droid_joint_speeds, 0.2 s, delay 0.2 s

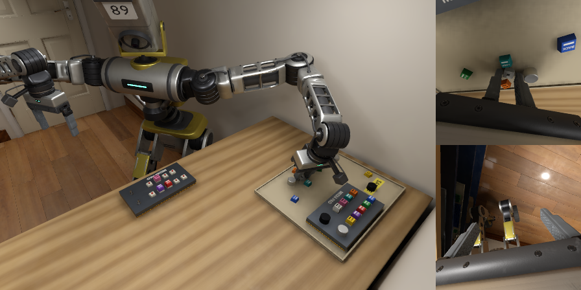R joints 101 52 -75 129 -68 104 -99, 306 -175 138, 0 0 -100, 0 -100 0, 110. L joints 60 115 -74 96 -74 97 12, 155 572 29, -30 -18 -94, 52 -85 0, 23. Torso joints 272. Base. Camera 775 509 563, -76 -26 -59, -32 95 0

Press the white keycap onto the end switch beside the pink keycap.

[0.00, 0.00, 0.00, 0.00, 0.00, 0.00, 0.00, 0.00, 0.00, 0.00, 0.00, 0.00, 0.00, 0.00, 0.00, 0.85, 0.000, 0.000, 0.000, 0.00]
